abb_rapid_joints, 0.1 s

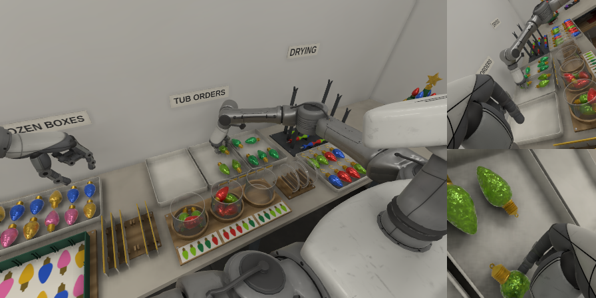R joints 84 27 -80 64 94 -67 -55, 774 -63 25, 27 -38 -88, -16 88 -44, 20, tips 14 25 134, 17 76 135, 7 47 72, -11 44 64. L joints 75 104 -57 93 146 -79 -56, 521 480 314, 6 -16 -99, -36 92 -17, 28, tips 14 -21 134, 17 -81 136, 7 -47 80, -11 -44 71. Torso joints 591. Base. Camera 31 328 685, 69 -37 -62, -46 -89 2
T_ROB_R: MoveAbsJ [84.1,27.4,-79.9,64.1,93.7,-67.1,-54.6], vmax, fine, tool0;
T_ROB_R: g_MoveTo 19.8;
T_ROB_R: Set_thumb [14.5,25.5,133.9];
T_ROB_R: Set_index [16.7,75.7,135.1];
T_ROB_R: Set_middle [6.8,47.2,72.4];
T_ROB_R: Set_ring [-10.7,44.2,64.4];
T_ROB_L: MoveAbsJ [74.8,103.8,-56.9,92.5,146.5,-78.6,-56.2], vmax, fine, tool0;
T_ROB_L: g_MoveTo 27.5;
T_ROB_L: Set_thumb [13.6,-20.6,134.2];
T_ROB_L: Set_index [16.6,-81.4,135.7];
T_ROB_L: Set_middle [6.9,-47.3,79.8];
T_ROB_L: Set_ring [-10.7,-43.7,70.9];
Set_torso [591.1];
Set_base [0.0,0.0,0.0];

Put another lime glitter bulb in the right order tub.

T_ROB_R: MoveAbsJ [84.4,27.6,-79.6,64.3,93.8,-67.4,-54.5], vmax, fine, tool0;
T_ROB_R: g_MoveTo 5.1;
T_ROB_R: Set_thumb [15.4,38.4,131.9];
T_ROB_R: Set_index [18.0,65.3,132.9];
T_ROB_R: Set_middle [6.8,47.2,69.3];
T_ROB_R: Set_ring [-10.7,45.2,61.4];
T_ROB_L: Set_thumb [13.1,-21.1,134.2];
T_ROB_L: Set_middle [6.9,-47.3,79.2];
T_ROB_L: Set_ring [-10.6,-43.7,70.8];
Set_base [-0.2,0.1,0.0];
